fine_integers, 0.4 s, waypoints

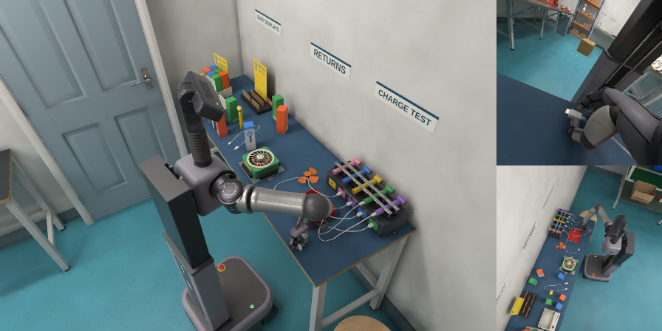R 260 -294 9, -16 -33 -93, -90 44 0, 2, tips 15 28 90, 18 48 92, 6 37 56, -8 34 50. Base. Camera -311 -869 1260, 39 61 -69, 79 -60 -9
25983,-29433,907,14907,-23873,2793,213,1468,2775,8979,1777,4805,9156,554,3691,5641,-832,3393,5050,0,0,0

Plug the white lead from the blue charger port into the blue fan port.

29447,-28080,5731,18159,-21999,3201,54,1573,3865,8476,1755,3718,8541,555,3744,5346,-832,3496,4758,9,-8,1
